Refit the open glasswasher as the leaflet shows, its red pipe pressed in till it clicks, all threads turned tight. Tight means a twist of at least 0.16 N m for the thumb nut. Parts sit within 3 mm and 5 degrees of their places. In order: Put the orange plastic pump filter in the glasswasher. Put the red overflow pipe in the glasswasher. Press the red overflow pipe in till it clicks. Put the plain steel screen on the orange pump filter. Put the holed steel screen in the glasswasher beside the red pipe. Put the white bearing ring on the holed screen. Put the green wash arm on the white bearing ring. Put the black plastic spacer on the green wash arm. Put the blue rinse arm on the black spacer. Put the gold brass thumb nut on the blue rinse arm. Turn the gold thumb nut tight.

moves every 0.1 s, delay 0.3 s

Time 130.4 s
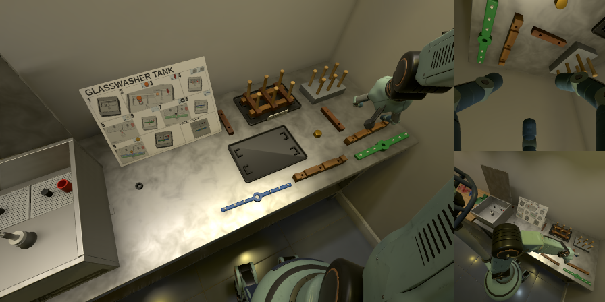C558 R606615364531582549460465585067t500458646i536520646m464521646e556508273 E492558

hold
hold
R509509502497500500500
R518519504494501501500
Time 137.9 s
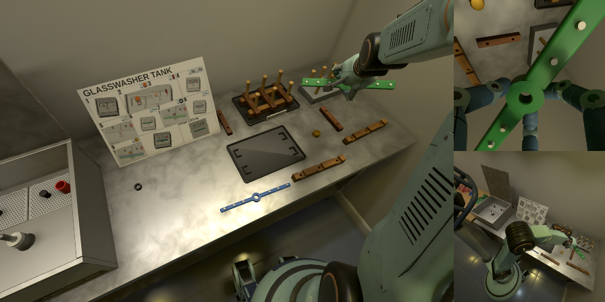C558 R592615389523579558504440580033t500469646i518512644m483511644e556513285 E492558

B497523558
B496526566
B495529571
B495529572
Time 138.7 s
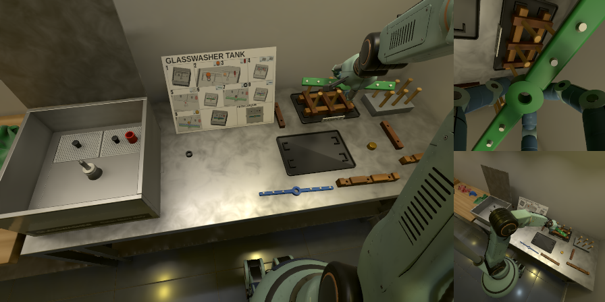C558 R592615389523579558504440580033t500469646i518512644m482510644e554513285 E492558

B498515537
B499510524
B500504510
B501503509
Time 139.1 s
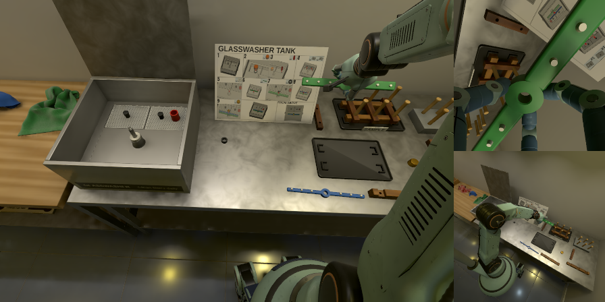C558 R592615389523579558504440580033t500469646i518512644m482510644e555513285 E492558

B503506519
Rt500537480i485473484m511477488 B505512534
B508517547
B509521558
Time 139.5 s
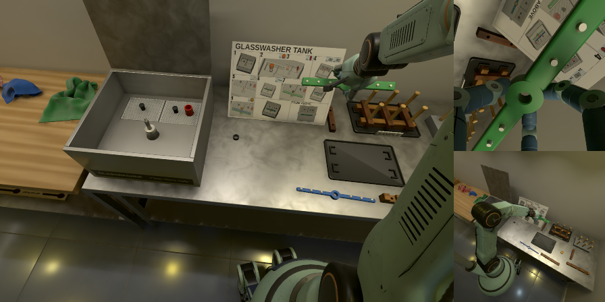C558 R592615389523579558505440580033t500469646i518512644m482510644e555513286 E492558

B510524567
B510526572
B510527573
B510526572
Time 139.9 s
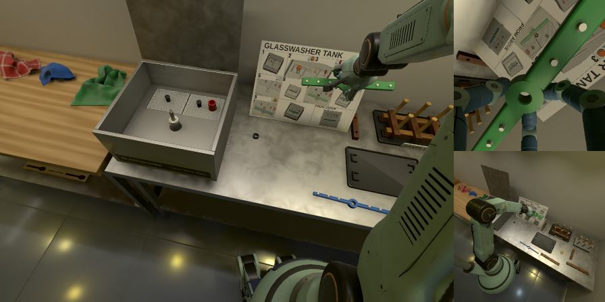C558 R592615389523579558504440580033t500469646i518512644m482510644e554513286 E492558

B509524567
B509522562
B507518551
B506513539
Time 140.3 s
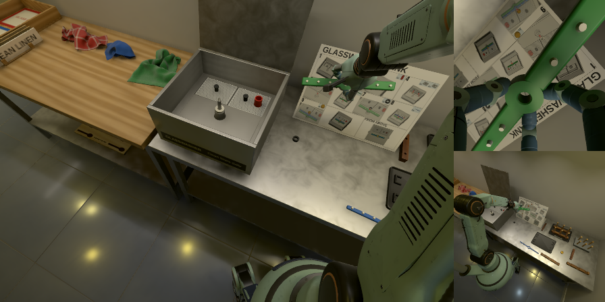C558 R592615389523579557504440580033t500469646i518512644m482510644e554513286 E492558

B504509526
B502504512
hold
hold
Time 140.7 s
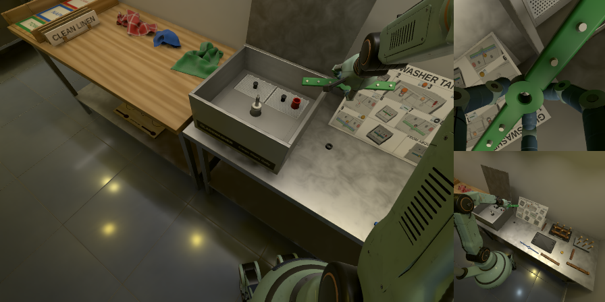C558 R592615389523579557504440580033t500469646i518512644m482510644e556513285 E492558

hold
hold
hold
R491501502498501503500
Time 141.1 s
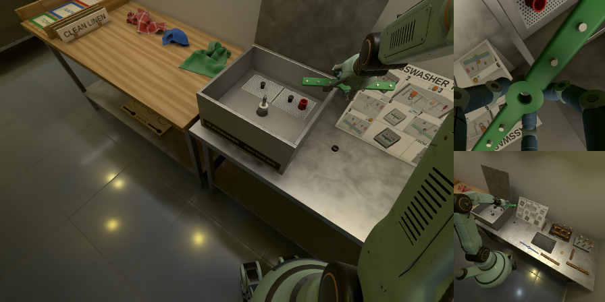C558 R592615389523579558504440580033t500469646i518512644m482510644e556513285 E492558

R482502504496503507500
R473504507494505510500
R467504509493507511500
R464505509491507512500
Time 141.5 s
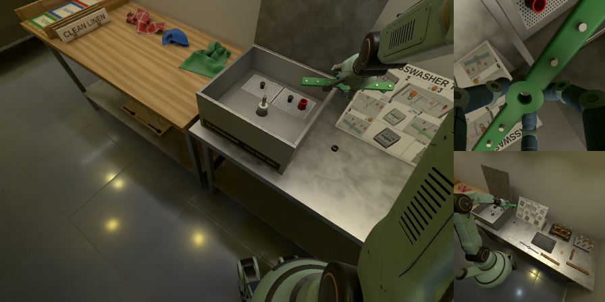C558 R589615389521580556507442581033t500469646i518512644m482510644e556514286 E492558

R463505509490507512500
R462505510490508511500
R461505510489509509500
R460505510488509508500
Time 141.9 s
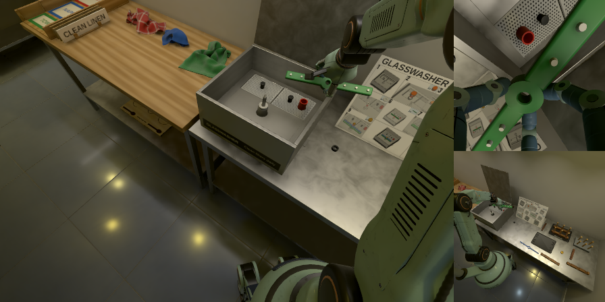C558 R575618393512589544525455586033t500469646i518512644m482510644e553517292 E492558

R461505511488508508500t500537479i485473485m511477489
R461505511488509507500
R461506511488509506500
R461508510488509504500
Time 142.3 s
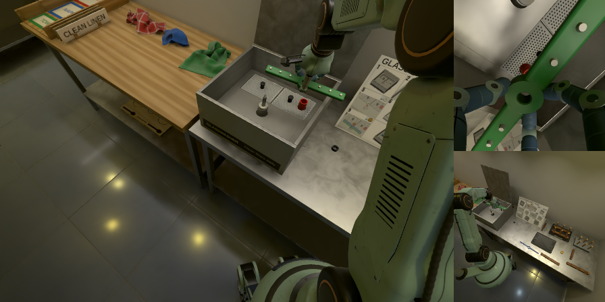C558 R557620396505596527541474587033t500469646i518512644m482510644e549524302 E492558

R464511509488509502500
R472512508491507501500
R482512506494505500500
R491507502
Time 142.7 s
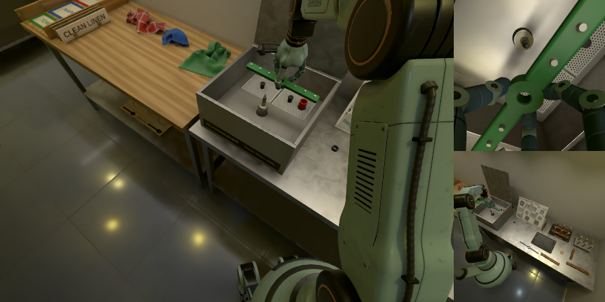C558 R540624400500600508555493583033t500469646i518512644m482510644e544535314 E492558

hold
hold
hold
R502509502498496502500
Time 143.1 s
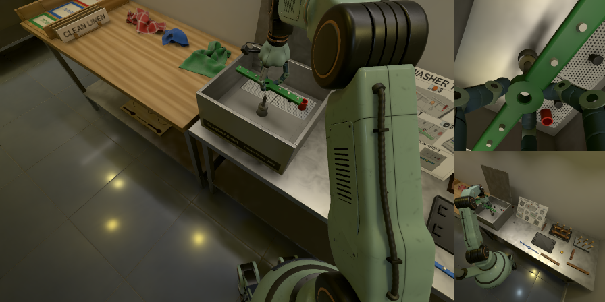C558 R533628402501600500560500580033t500469646i518512644m482510644e541541318 E492558

R503519503497493504500
R502524503498495503500
R501524501
R500523500
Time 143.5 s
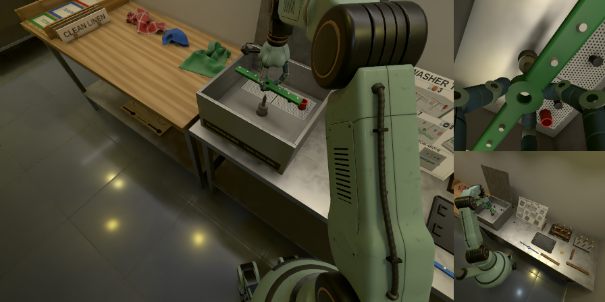C558 R533631402499600498557502582033t500469646i518512644m482510644e542544320 E492558

R500522500
R500522500
R500522501
R500519501
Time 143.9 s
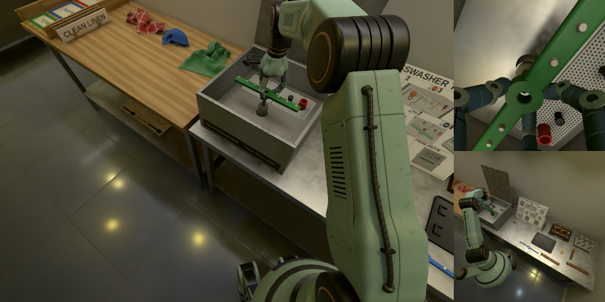C558 R534641403497600497554504584033t500469646i518512644m482510644e542548323 E492558

R500515501t500538479i486474486m511478489
R500509501
hold
R500500501500500500500
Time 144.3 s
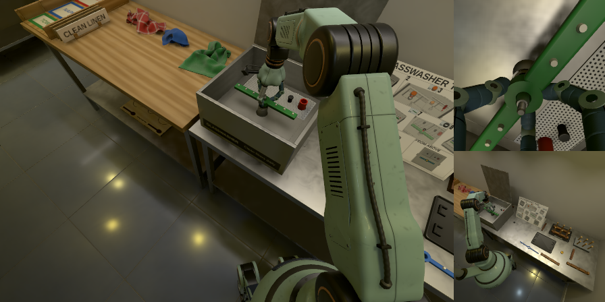C558 R534650403497600497554504584033t500468646i517512644m481509644e542552325 E492558

hold
Rt500530486i487481490m511486493
Rt500511497i496494498m503495498
R500499501t500499500i501500500m499500500
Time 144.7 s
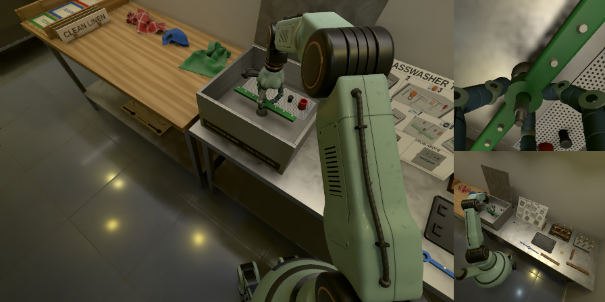C558 R534651403497600497554505584033t500468646i517512644m481509644e542552325 E492558

Rt500497500i503501500m497501500
Rt500496500i505502500m496502500
Rt500492499i515507501m486508501
Rt500492500i516507502m487509502
Rt500497500i511505502
Rt500503500
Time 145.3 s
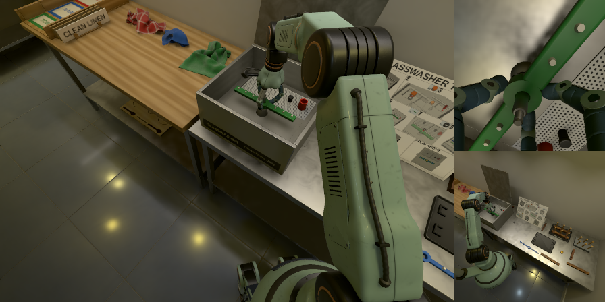C558 R534651403497600497554504584041t500463647i520514644m478511644e542552325 E492558

R500498499t500504500
R502487498501499500500
R506475497502498499500
R516467491505495499500
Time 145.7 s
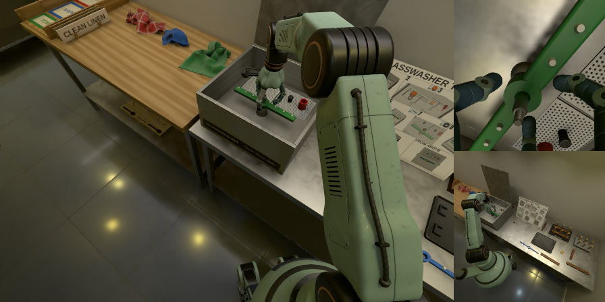C558 R534651403497600497554504584063t500459646i533520647m466519646e542552325 E492558

R526465486509491499500
R533470483512488498500
R536478481512487496500
R536484481511487494500
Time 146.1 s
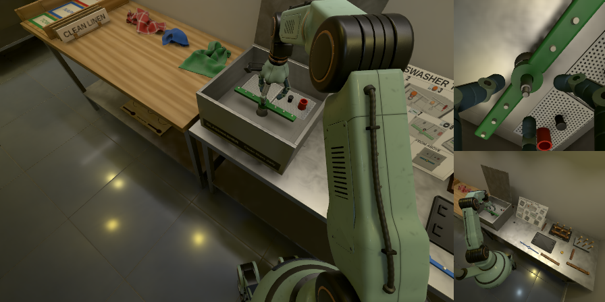C558 R539640400498600503549499587062t500461646i533520647m466519646e545539316 E492558

R536486482511487493500
R539487481508487492500
R542488479504486492500
R545491478501485491500
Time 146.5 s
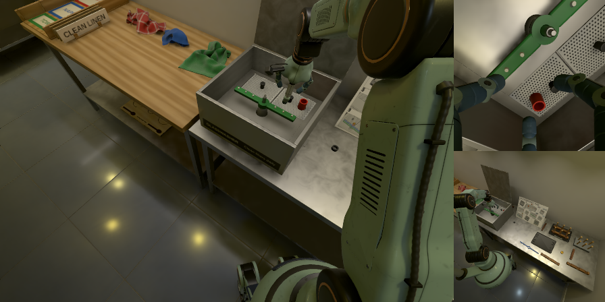C558 R554630393502598521530480593062t500461646i533520647m466519646e550524302 E492558

R545495479498484491500
R543499480493485494500
R540504482489486496500
R538511484488486499500
